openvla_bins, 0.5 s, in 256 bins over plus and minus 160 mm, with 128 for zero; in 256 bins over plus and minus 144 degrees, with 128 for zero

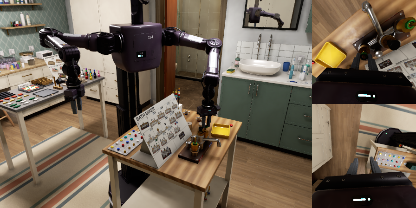R -401 29 1214, 1 92 40, 26 -38 89, 36. L 297 126 1420, 1 92 40, -94 14 -32, 22. Base. Camera 814, -1 -92 -40

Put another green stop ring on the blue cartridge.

128 128 128 128 128 128 82 129 136 132 128 128 128 41 128 128 128
